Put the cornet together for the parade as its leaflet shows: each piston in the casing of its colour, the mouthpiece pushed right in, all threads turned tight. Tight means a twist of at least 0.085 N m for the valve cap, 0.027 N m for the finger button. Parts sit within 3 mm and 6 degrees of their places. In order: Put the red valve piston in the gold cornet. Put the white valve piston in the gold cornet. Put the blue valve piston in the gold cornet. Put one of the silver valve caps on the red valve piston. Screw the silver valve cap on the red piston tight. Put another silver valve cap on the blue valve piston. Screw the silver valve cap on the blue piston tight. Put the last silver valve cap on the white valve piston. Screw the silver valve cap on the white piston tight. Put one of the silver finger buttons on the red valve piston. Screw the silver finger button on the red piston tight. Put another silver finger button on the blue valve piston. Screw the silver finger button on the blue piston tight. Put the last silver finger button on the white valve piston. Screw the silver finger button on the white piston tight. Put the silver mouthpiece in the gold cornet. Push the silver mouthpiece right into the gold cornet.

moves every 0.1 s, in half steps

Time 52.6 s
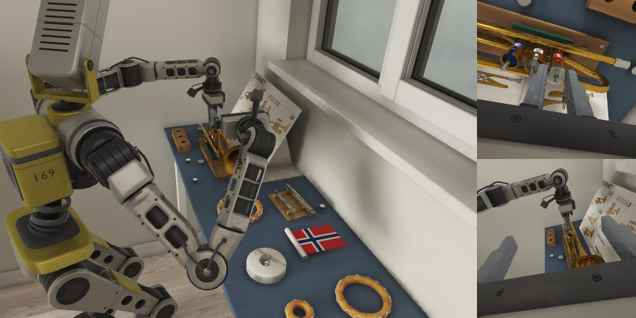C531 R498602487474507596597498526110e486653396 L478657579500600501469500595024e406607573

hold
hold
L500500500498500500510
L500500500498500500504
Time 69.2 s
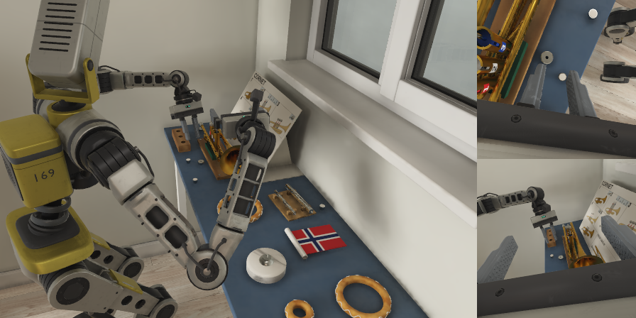C531 R498602487474507596597498526110e486653396 L461664558527589464418502443028e376619584

L508534476486426488500
L515534481485426486500
L516536487487424484500
L513538494491424483500
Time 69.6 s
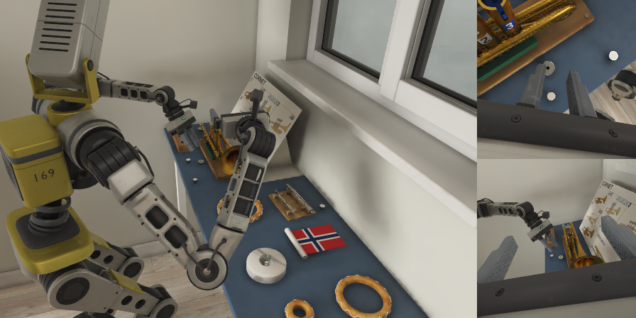C531 R498602487474507596597498526110e486653396 L464672555553582479461502408028e366624584

L510538500493426483500
L507536505495428483500
L505526507497440484500
L505518507498458488500e502532489
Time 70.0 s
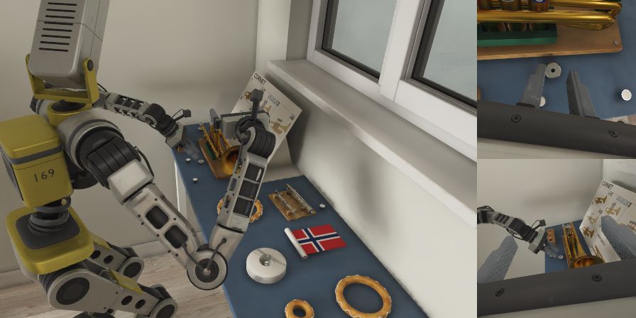C531 R498602487474507596597498526110e486653396 L466679555567574506508500400028e363633582

L503510506499476494500e503516495
hold
hold
hold
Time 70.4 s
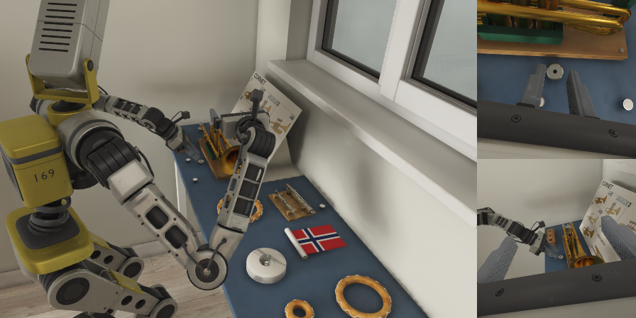C531 R498602487474507596597498526110e486653396 L466679556567573510515500401028e364635581

L509508503500500500506
L517516503
L514520502
L510518500
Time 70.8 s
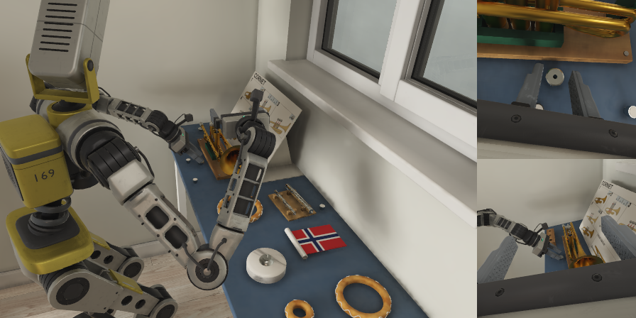C531 R498602487474507596597498526110e486653396 L468683556567573510515500401034e366636580

L506518499
L502518500
L500512500
hold
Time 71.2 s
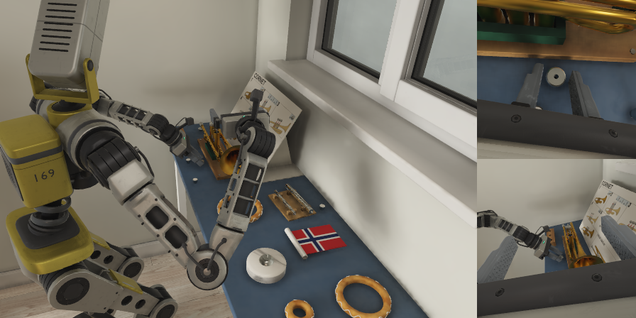C531 R498602487474507596597498526110e486653396 L469686556567573510515500401034e366638579

hold
hold
L500500500500500500466
hold
hold
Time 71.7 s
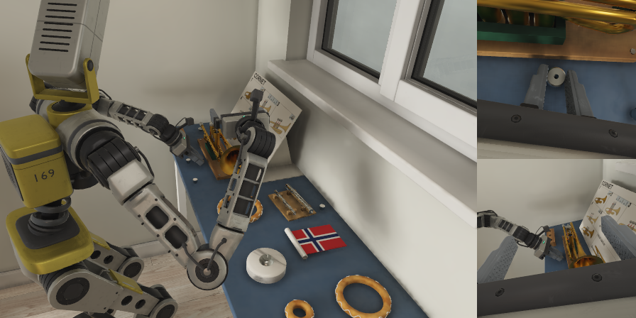C531 R498602487474507596597498526110e486653396 L469686556567573510515500401023e366638579

hold
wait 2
L500476500
L500448500500496500500
L499428504500474500500e521480506
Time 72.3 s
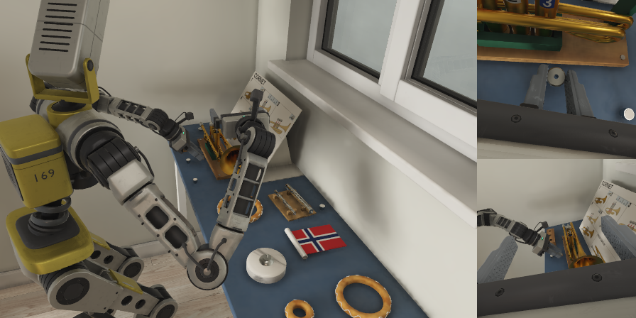C531 R498602487474507596597498526110e486653396 L469679556567573512519500402023e366636580

L500418510502448500500
L500418512502434500500
L505422515500428500500
L522426521500424502500e616470479
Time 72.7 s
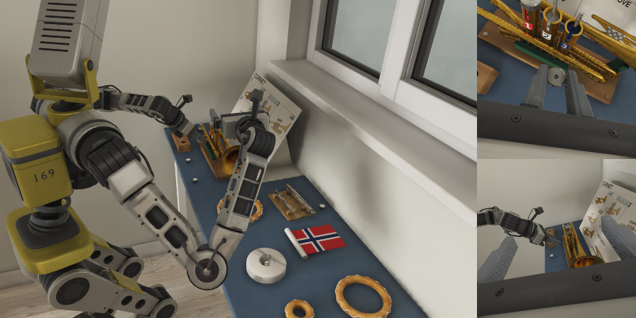C531 R498602487474507596597498526110e486653396 L470661559553573542563499422023e380635579

L539432524500424502500e626436476
L547440526500428500500e618422467
L547448524500434500500e601422460
L537462516500448500500e573436463
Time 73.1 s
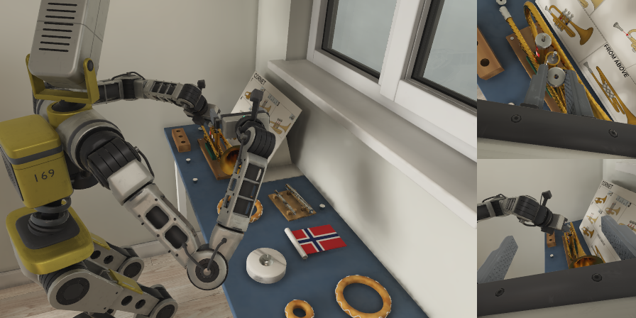C531 R498602487474507596597498526110e486653396 L480649565524574563593500464023e405620572

L524478510500464500500e549456469
L516498507500478500500e527472481
L511508506502490500500e514486489
L505508503502496500500
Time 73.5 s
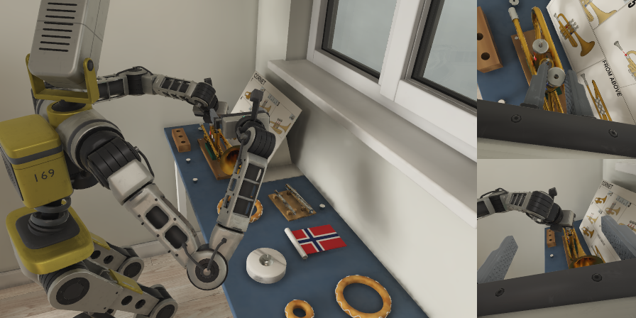C531 R498602487474507596597498526110e486653396 L483648566514573567598501478023e413613567

hold
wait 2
L502502500
L502504500e500492500
L500506500e498484502
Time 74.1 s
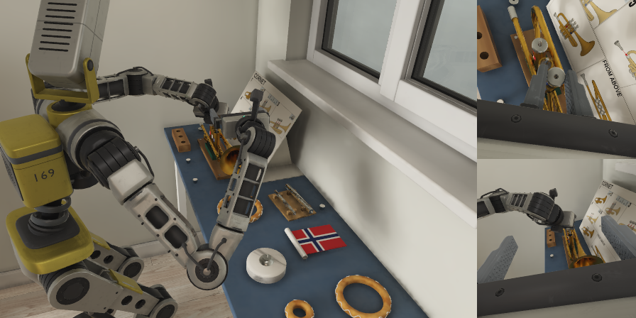C531 R498602487474507596597498526110e486653396 L483649566514573567598500479023e413612567

L500506500e498486502
L500510500e496494503
L500512500e502490500
L500518500e500492500
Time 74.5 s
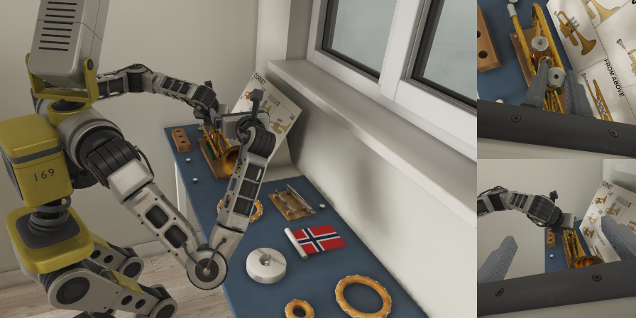C531 R498602487474507596597498526110e486653396 L483651566514573567598500479023e413610567

L500522500
L500520500
L500518500
L500512498
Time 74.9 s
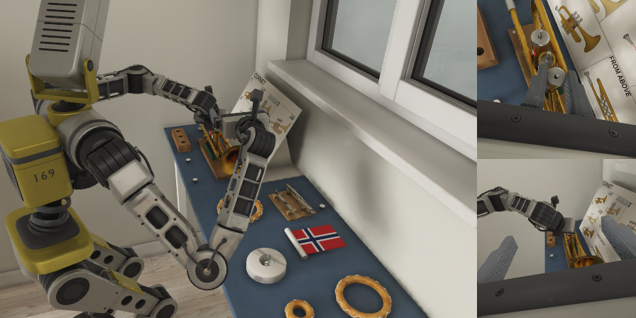C531 R498602487474507596597498526110e486653396 L483655566514573567598500479023e413611567

L500508498
L500504500
hold
hold
L500502500498500500510
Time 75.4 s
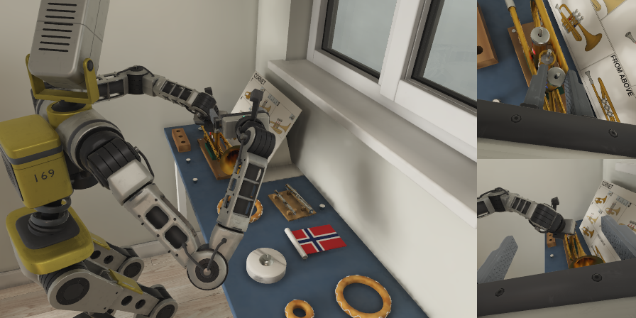C531 R498602487474507596597498526110e486653396 L483656566514573567598500479023e413611567

L500502500498500500505
hold
hold
L500500500490490500500
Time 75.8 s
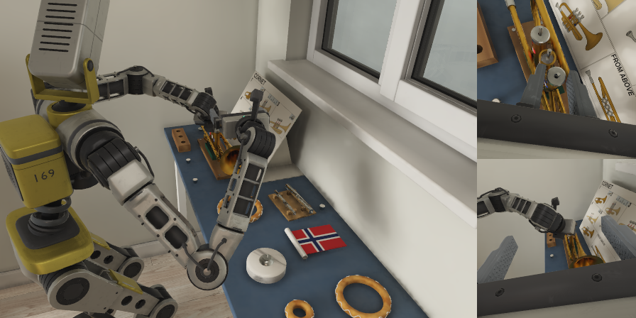C531 R498602487474507596597498526110e486653396 L483657566514574566598500479028e413612567

L498500500470472503500
L498502500454456502500
L498502498443446500500e510502490
L497504496440444494500e500492500
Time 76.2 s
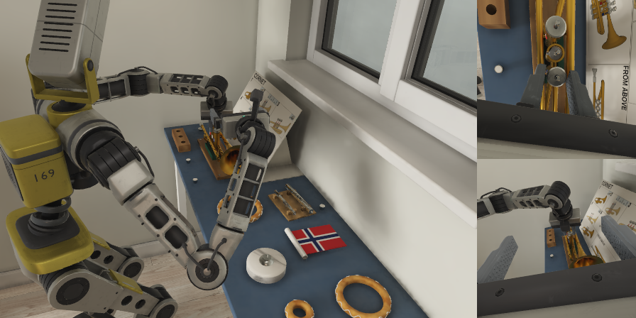C531 R498602487474507596597498526110e486653396 L482657566495593536599499514028e415613565

L499502496441444486500
L500500498450440482500
L502502498465434484500
L502502498480430489500
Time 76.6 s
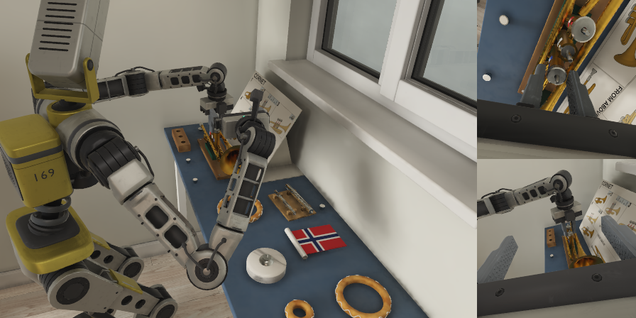C531 R498602487474507596597498526110e486653396 L482657565499600502581500559028e412614567

L500500500493432495500
L500500500498450498500
L500500500500478500500
hold
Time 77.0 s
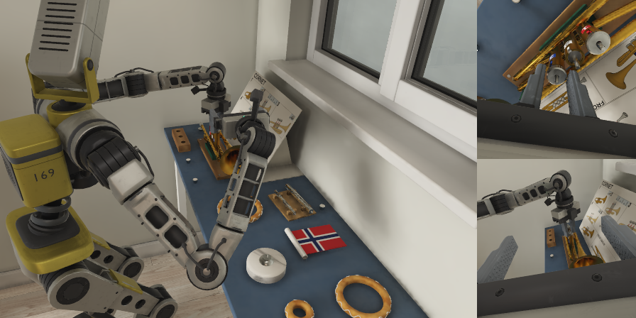C531 R498602487474507596597498526110e486653396 L482657565500600500560500580028e411616568

hold
L500500500500500500472
hold
hold
hold
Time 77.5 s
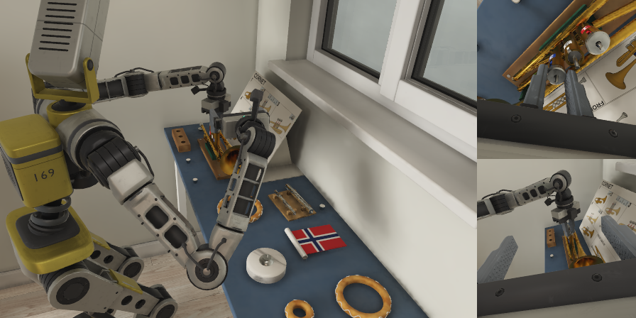C531 R498602487474507596597498526110e486653396 L482657565500600500560500580024e411615568

L500500500500508500500
L500500500500548500500
L500500500500590500500
L500500500500608500500
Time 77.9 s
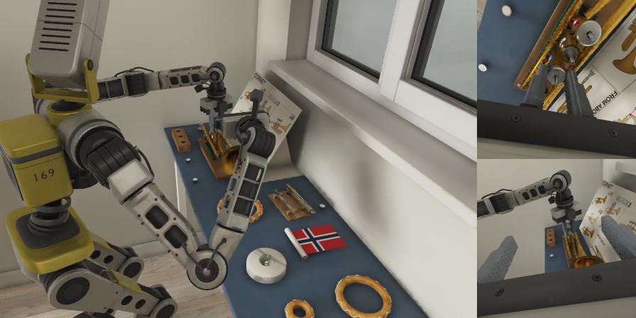C531 R498602487474507596597498526110e486653396 L482657565500600500578500562024e411615568

L500500500500610500500
L500500500500610500500
L500500500500612500500
L500500500500612498500
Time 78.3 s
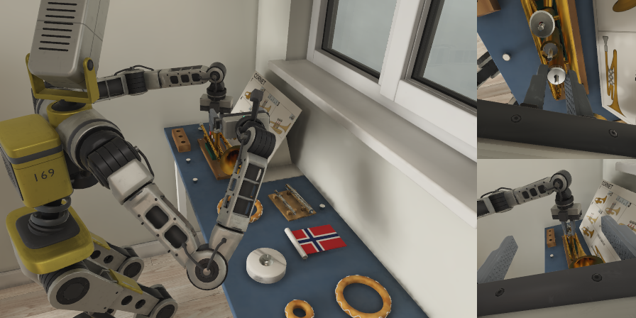C531 R498602487474507596597498526110e486653396 L482657565500600500599500484024e411613568

L500500500500612498500
L500500500500612500500
L500500500500612500500
L500500500500612500500
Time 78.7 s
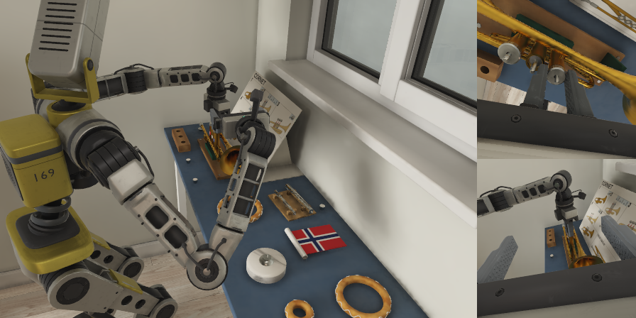C531 R498602487474507596597498526110e486653396 L482657565500600500544500410023e411612569

L500500500500612500500
L500500500498612498500
L500500500498612498500
L500500500500612500500
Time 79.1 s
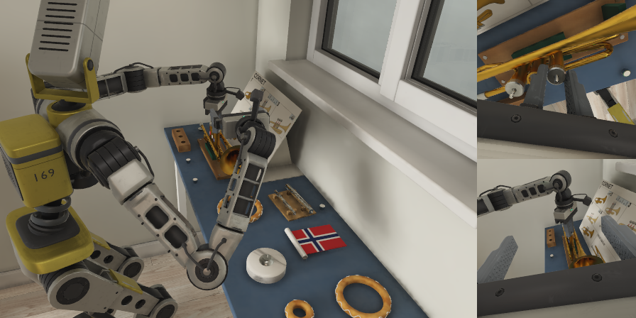C531 R498602487474507596597498526110e486653396 L483658565500600500462500407023e411611569

L498500500500612502500
L498500500500612500500
L500500502500612500500
L500500502500610500500
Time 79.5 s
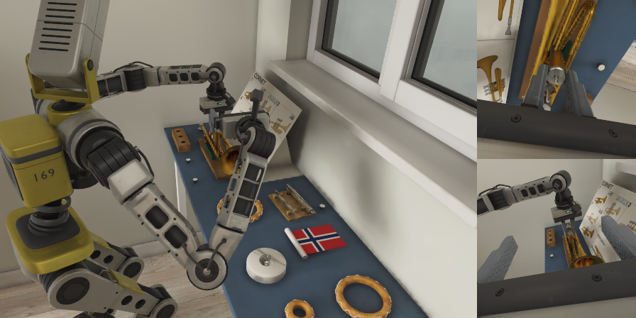C531 R498602487474507596597498526110e486653396 L482658565500600500409500457023e411610569

L500500502500610500500
L500500502500612500500
L500500502502612500500
L500500500502612498500
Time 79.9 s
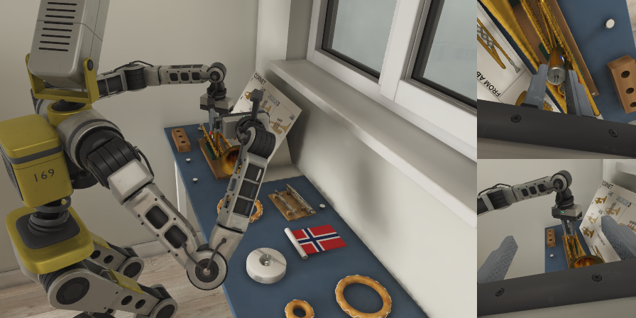C531 R498602487474507596597498526110e486653396 L482658565499600500413500548023e411609569

L500500500500612498500
L500500500500612500500
L500500500500604500500
L502500500500566500500
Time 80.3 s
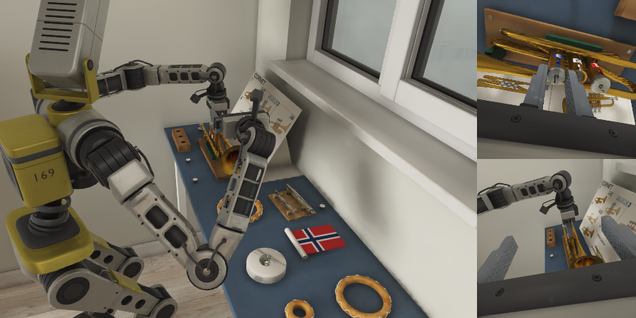C531 R498602487474507596597498526110e486653396 L482658565500600500476500597023e411609569

hold
hold
hold
L500500500500500500510
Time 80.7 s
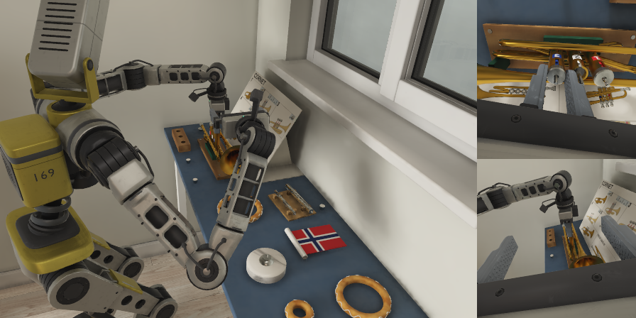C531 R498602487474507596597498526110e486653396 L482658565500600500486500599023e411609569

L500500500500500500505
hold
L500500500
L500500500500476500500
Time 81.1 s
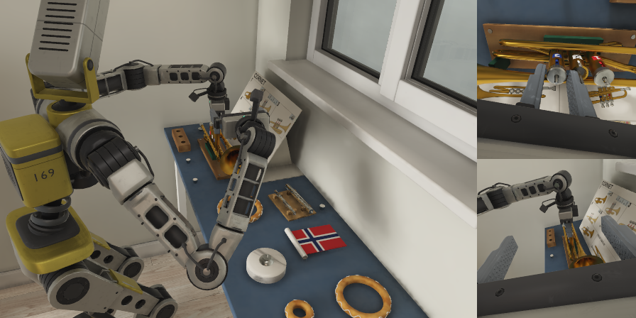C531 R498602487474507596597498526110e486653396 L483658565500600500486500599028e411609569

L500500500500432500500
L500500500500400500500
L500500500500392500500
L500500500500392500500
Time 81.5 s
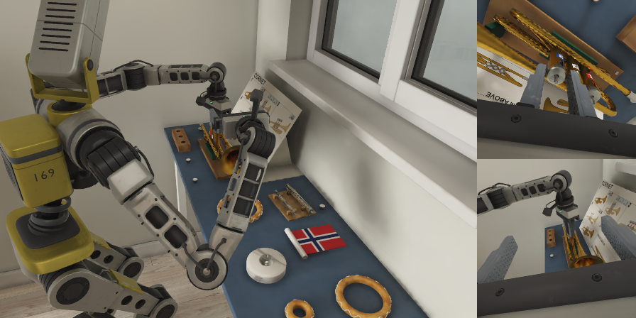C531 R498602487474507596597498526110e486653396 L483657565500600500429500571028e411609569

L500502500500390500500
L500502500500390500500
L500500500500390500500
L500500500500390500500
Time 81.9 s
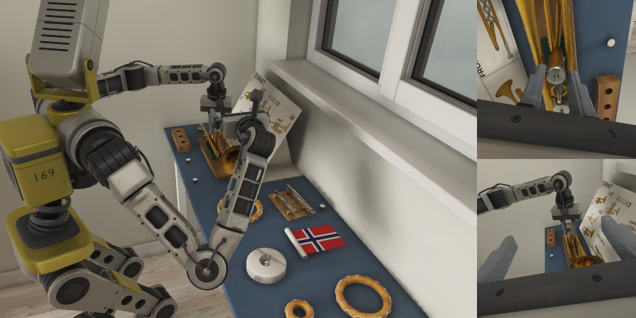C531 R498602487474507596597498526110e486653396 L482658565500600500400500495028e411609569

L500500500500390500500e498508500
L500500500500390500500
L500498500500392500500
L500498500502392500500
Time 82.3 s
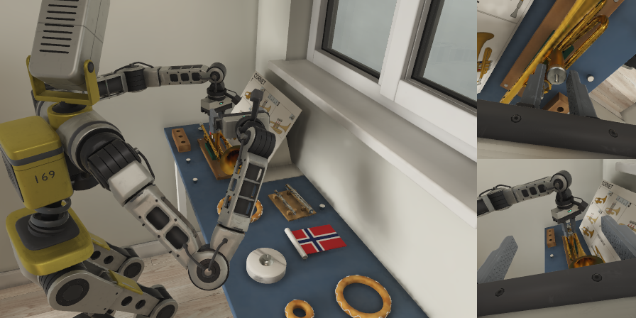C531 R498602487474507596597498526110e487653396 L483658565500600500436499423028e411610569

L500500500502390500500
L500500500500390500500
L500500500500390500500
L500500500500390500500
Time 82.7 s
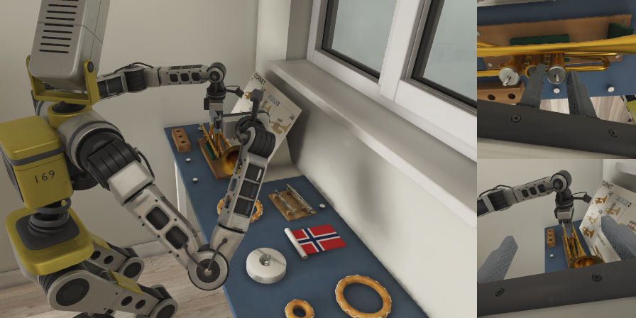C531 R498602487474507596597498526110e487653396 L482658565500600500503500400028e411611569

L500500498500390500500e500514498
L500500500500392500500
L500502500500392500500
L500502500500390500500
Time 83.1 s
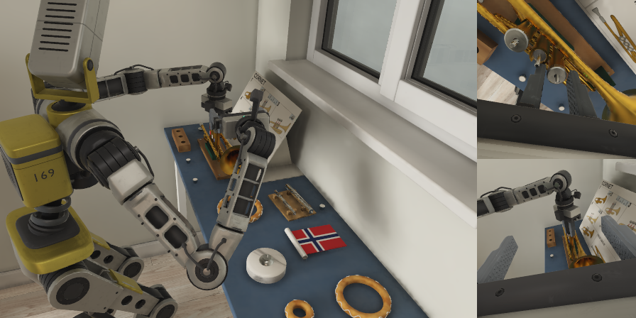C531 R498602487474507596597498526110e486653396 L483658565500600500582500443028e411613568

L500500500500390500500
L500500500500390500500
L500500500500390500500
L500500500500390500500
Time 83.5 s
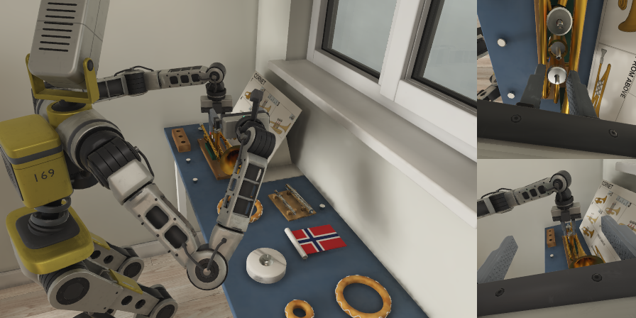C531 R498602487474507596597498526110e486653396 L482658565500600500598500522028e411614568

L500500500500390500500
L500500500500416500500
L500500500500460500500
hold
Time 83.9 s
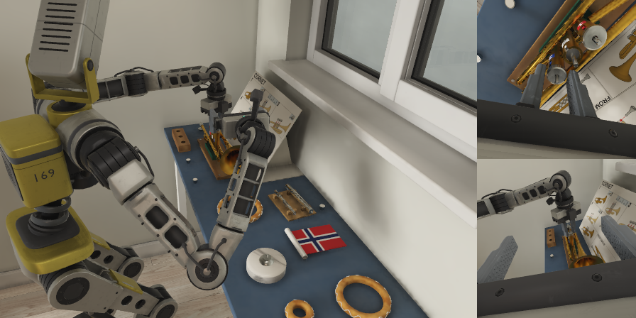C531 R498602487474507596597498526110e486653396 L483658565500600500569500573028e411615568

hold
L500500500500500500471
hold
hold
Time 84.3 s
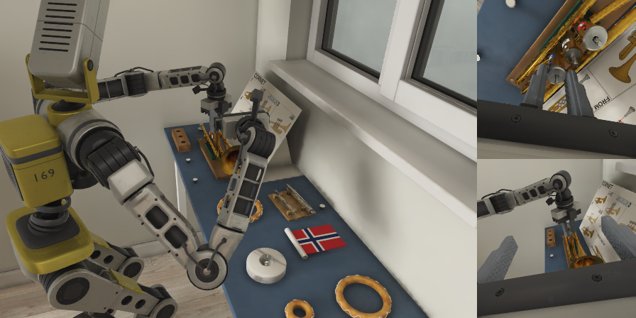C531 R498602487474507596597498526110e486653396 L483658565500600500568500573024e411615568

hold
L500500500500508500500
L500500500500546500500
L500500500500588500500
